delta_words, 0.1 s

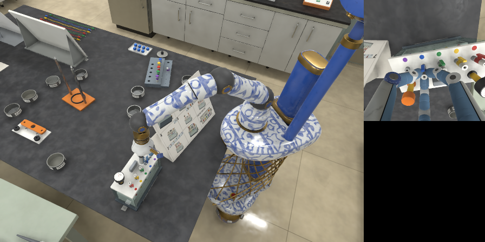R -129 935 534, -1 100 -2, -91 -2 -41, 6, tips 0 -12 145, 10 5 146, -8 5 145. Base. Camera 1924, 3 78 63, 100 -4 0

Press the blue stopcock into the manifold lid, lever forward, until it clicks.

R down 5 tipaway 0 close 1t502519488i478485483m513489490 B500500500
